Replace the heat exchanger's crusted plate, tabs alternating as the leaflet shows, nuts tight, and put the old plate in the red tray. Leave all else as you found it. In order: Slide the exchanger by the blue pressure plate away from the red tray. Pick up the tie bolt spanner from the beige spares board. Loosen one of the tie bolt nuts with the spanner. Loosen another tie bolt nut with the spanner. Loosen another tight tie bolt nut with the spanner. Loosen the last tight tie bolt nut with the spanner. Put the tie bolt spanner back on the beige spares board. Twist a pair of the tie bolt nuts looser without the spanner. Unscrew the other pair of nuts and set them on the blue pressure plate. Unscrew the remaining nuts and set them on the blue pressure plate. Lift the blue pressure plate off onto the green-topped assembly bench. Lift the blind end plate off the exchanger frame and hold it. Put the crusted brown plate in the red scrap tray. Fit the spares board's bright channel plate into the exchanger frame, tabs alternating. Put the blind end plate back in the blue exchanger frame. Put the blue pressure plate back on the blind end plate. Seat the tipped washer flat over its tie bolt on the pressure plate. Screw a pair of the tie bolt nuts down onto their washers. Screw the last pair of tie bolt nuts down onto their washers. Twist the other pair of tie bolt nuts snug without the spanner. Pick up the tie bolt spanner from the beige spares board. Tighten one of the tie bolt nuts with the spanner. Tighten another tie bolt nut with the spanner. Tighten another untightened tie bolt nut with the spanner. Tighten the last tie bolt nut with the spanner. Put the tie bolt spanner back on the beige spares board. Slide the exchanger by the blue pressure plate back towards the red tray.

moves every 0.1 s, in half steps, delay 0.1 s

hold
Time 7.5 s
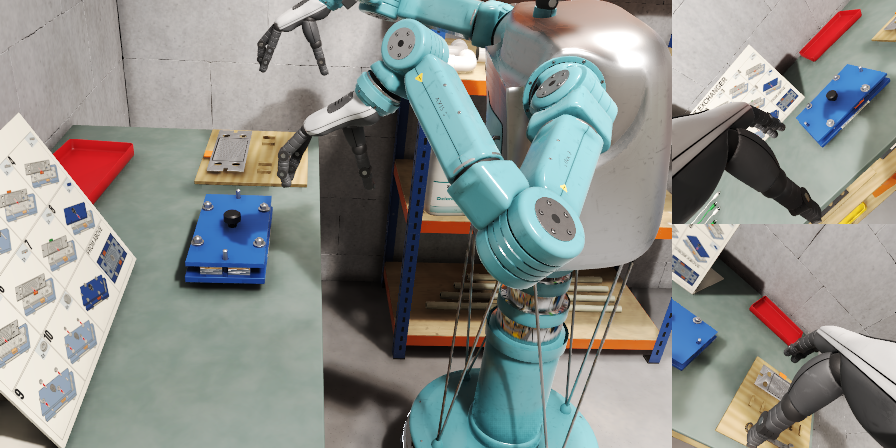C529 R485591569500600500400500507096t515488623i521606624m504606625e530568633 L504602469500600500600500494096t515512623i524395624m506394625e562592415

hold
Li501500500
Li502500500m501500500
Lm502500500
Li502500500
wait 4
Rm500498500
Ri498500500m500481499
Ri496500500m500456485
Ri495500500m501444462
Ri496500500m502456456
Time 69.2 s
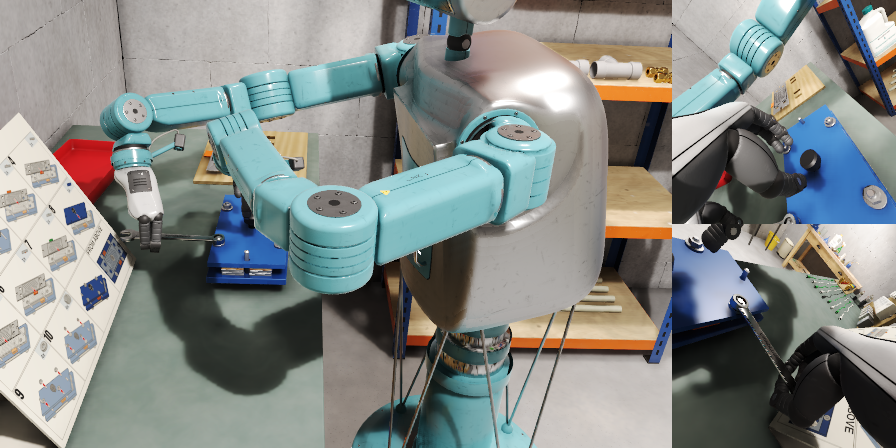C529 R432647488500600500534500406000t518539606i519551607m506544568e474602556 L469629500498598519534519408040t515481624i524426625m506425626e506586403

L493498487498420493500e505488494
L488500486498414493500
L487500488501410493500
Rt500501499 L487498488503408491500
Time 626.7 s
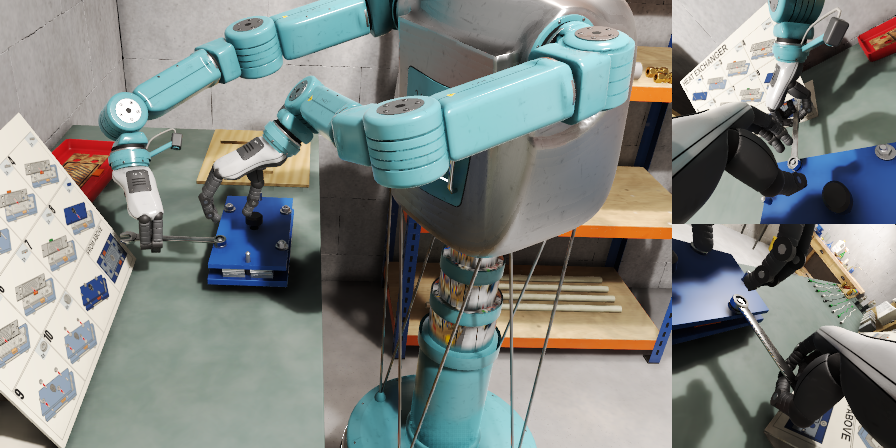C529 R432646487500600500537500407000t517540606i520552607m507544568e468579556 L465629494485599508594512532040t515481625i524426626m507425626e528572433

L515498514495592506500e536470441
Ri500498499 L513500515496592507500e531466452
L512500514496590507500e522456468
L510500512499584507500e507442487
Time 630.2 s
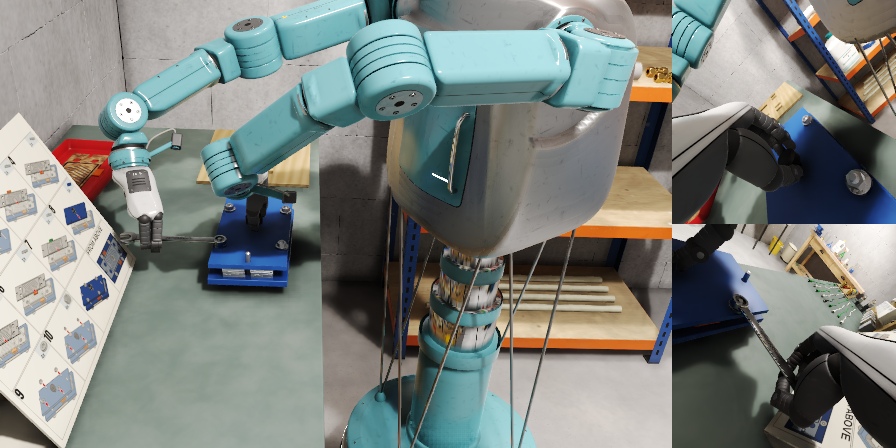C529 R432646487500600500537500407000t517540606i520551607m507544568e468579556 L474638503501597525497525403021t516470624i524436626m507432626e521555444

Ri500499499 Lt503467486i498517494m499519492
L499502501t504463483i497519493m499521491e501512493
Lt504462482i497519492m499522490e501512493
hold
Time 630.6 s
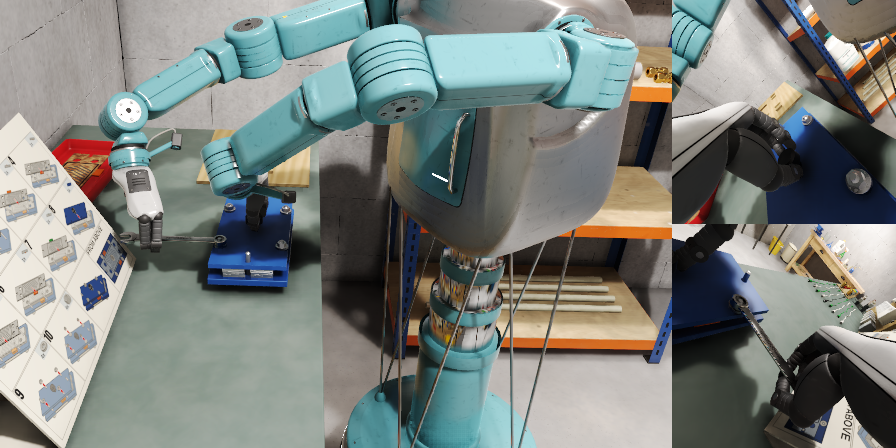C529 R433646487500600500537500407000t517540606i519552607m507544568e468579557 L474638503501597525498525403021t516470624i524436625m507432626e521557443

hold
L500508500
R499500501500502500500 L500516500
R499504513500512500500 L500524500e500528497
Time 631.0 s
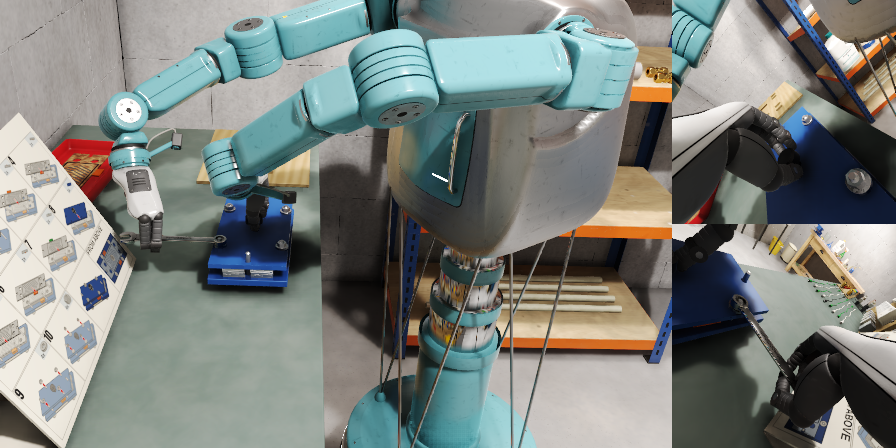C529 R433646487500600500537500407000t517540606i519552607m507544568e468579557 L474638503500597526498526403020t516469624i525437625m507432626e521557443

R499506524500522500500 L499530501e501532499
R498506531500528500500 L499534501e500534500
R501502531500530500500t501503499i501497499m500500501 L499538501e500532503
R501502531500530500500t501506497i501494497m500500499 L500540503e499538501
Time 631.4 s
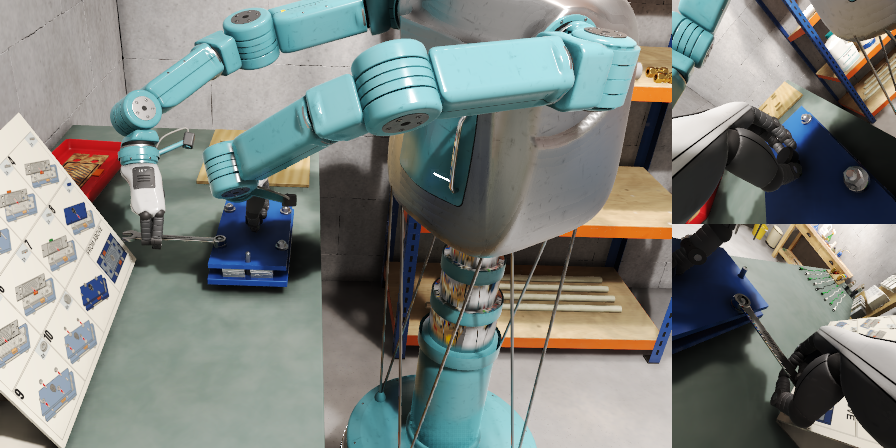C529 R433647492499600500519500402000t517540605i519552607m507544568e464577570 L474639503500597526497526403018t517467623i526437625m507431626e522560442

R504500531499528499500t501507497i501492496m500500498 L497536503
R507502531500528497500m500500497e492472550
R507502528500528497500t501507497i501492496m500500497
R507502528500528500500m500500497 L499536504
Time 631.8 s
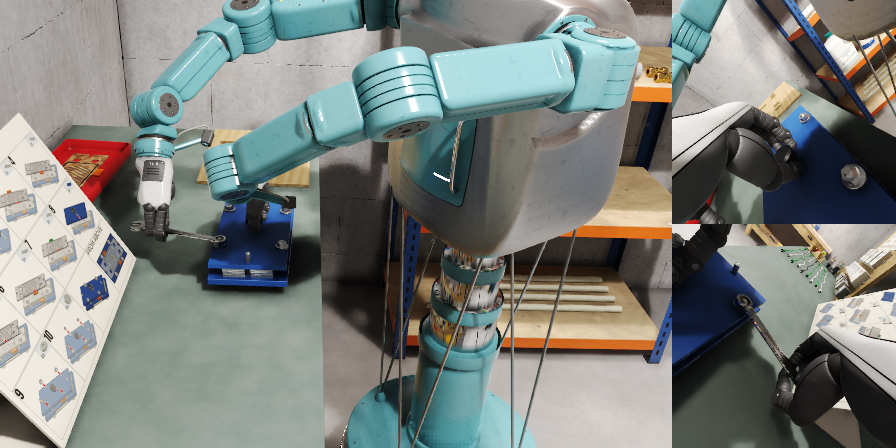C529 R435647498500600500499500400000t517541605i520551608m507544565e462572581 L474639502500597526497526403018t517467623i526437625m507431626e522561441

R509502528500530500500m500501498
R512502528500530500500 L497536503
R514502526500530497500t501502499i499498498m500501498 L496536502e500534503
R516502526500528497500t500500499i498499498m499500500 L494536500500500500500e501536501
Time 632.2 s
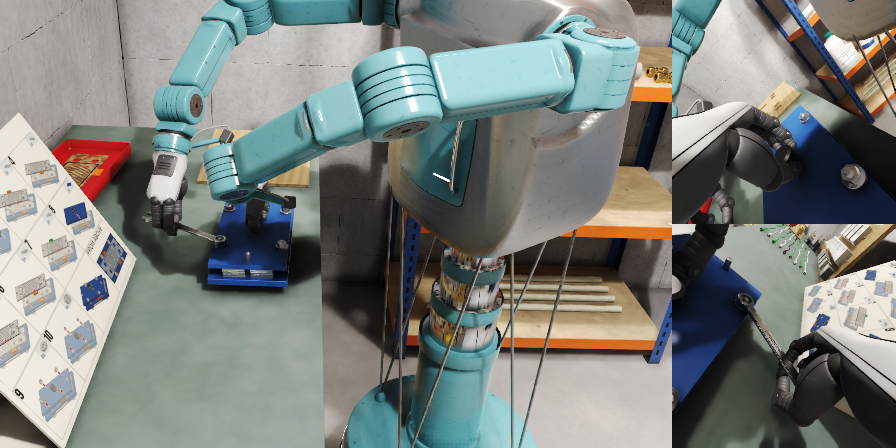C529 R438647504499600500478500402000t517541606i522550608m507545563e462564587 L474639502501597526497526403018t517466623i526436625m507431626e522562441

R518502525500528497500i499499499m500499502e502484527 L493536499e501536501
R516502524499530499500m500499504 L491536497e501532501
R515502522500530500500i500498499m500499504 Le501532501
R518502519500530500500 L490534496
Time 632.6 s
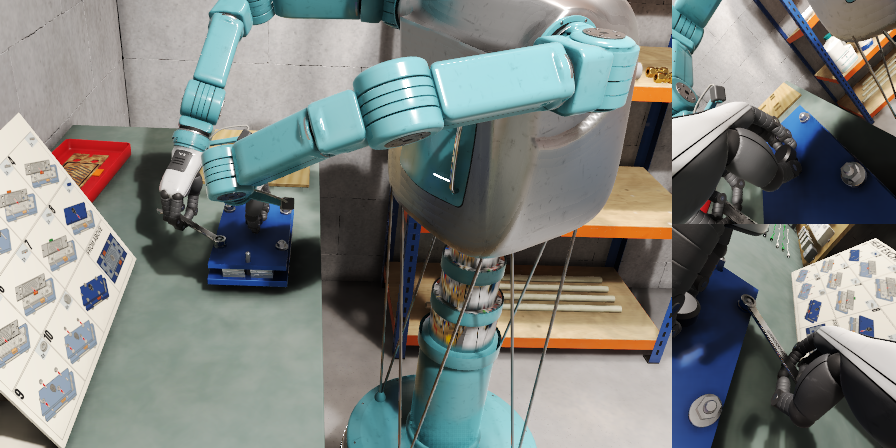C529 R443647509500600500459500409000t517540605i520552608m506544566e462563593 L473640502501596526496526404018t518466623i526436625m507430626e523564440

R517502516500528500500m500500502 L489534495
R509502511499518499500
hold
Rt501501500
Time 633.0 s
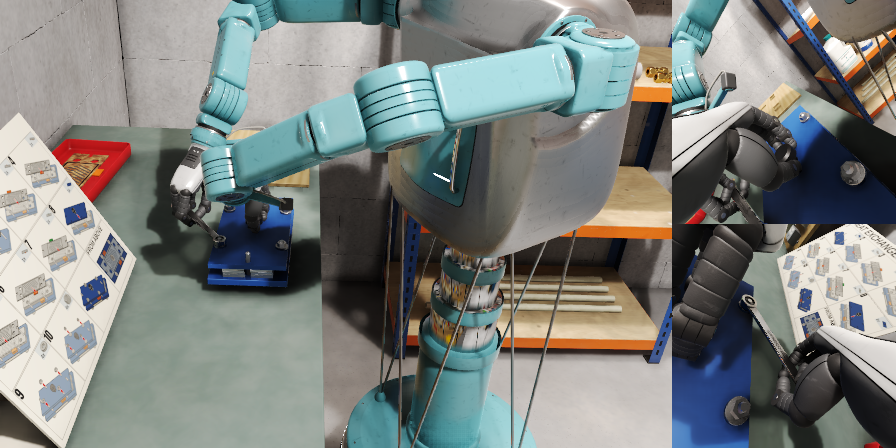C529 R446647511500600500447500415000t517540605i520552608m506544567e463566597 L473640502501596527496527404018t518465622i527435625m507429626e523565440

L490534496
hold
R497504503500504500500 Le501530501
R503504506500510500500 L489534498
R509504508500514500500t500502499
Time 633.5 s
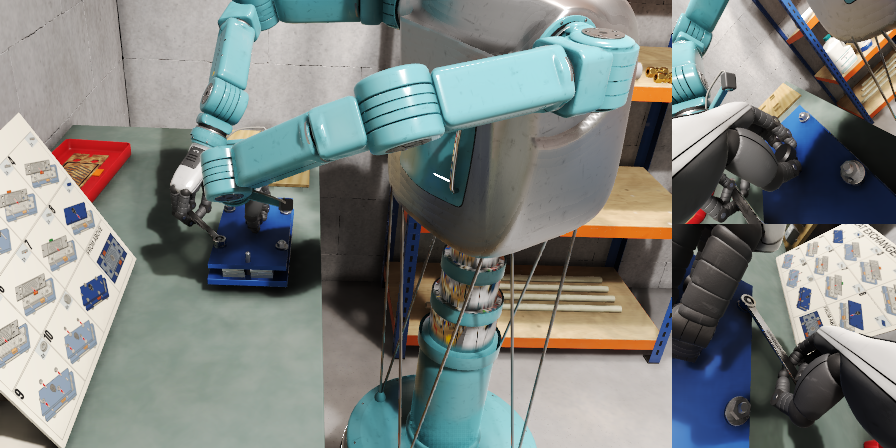C529 R446647512500600500444500417000t517540606i520552608m506544568e464567598 L473640502502596527496527404018t518465622i527435625m507429626e523566440

R510502510500516500500i500497498
R507504507500512497500
R504504504500506497500t501504499i501493496 L489534498
Rt501506497i502490494m500500499
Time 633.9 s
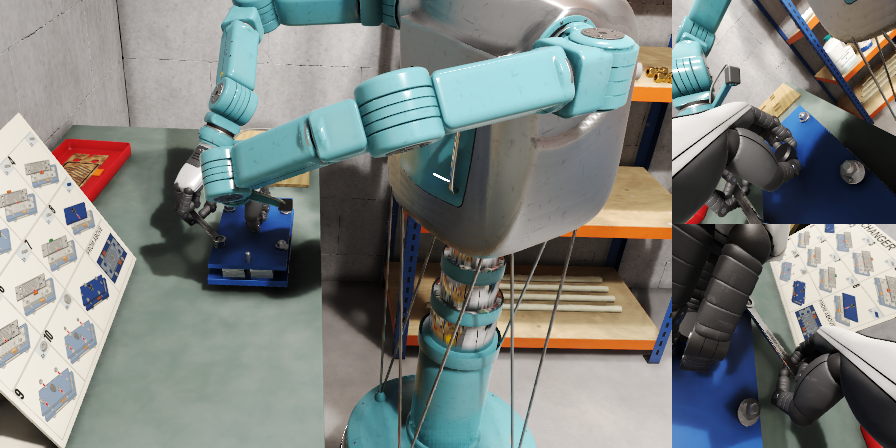C529 R447646512500600500438500422000t517542605i519554609m506544568e464569598 L473640502502596527496527404018t518465622i527435625m507429626e523566440

Rt501506497i502489494m500500497
R502506504t501503499i501490495
Rt500499501i499494498m500500497
R497504500500494500500i501494498m500500499 L493530502
